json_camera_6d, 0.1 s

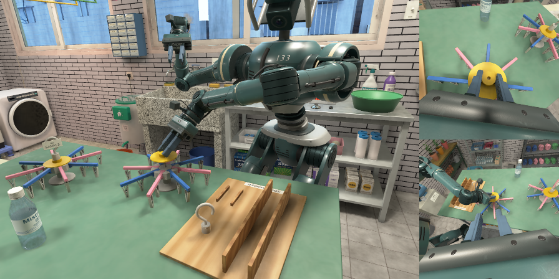R -131 -307 978, -2 86 -50, -100 2 6, 30. L -147 38 831, -61 79 -9, -51 -30 81, 29. Base. Camera 462, -4 -93 -37
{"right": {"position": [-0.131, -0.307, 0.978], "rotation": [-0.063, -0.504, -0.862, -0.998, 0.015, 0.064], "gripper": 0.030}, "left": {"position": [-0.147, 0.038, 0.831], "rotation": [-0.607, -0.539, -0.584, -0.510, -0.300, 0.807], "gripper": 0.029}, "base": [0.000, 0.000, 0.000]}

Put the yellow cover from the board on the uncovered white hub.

{"right": {"position": [-0.130, -0.307, 0.978], "rotation": [-0.063, -0.504, -0.862, -0.998, 0.015, 0.064], "gripper": 0.030}, "left": {"position": [-0.147, 0.041, 0.832], "rotation": [-0.607, -0.540, -0.584, -0.510, -0.300, 0.806], "gripper": 0.000}, "base": [0.000, 0.000, 0.000]}
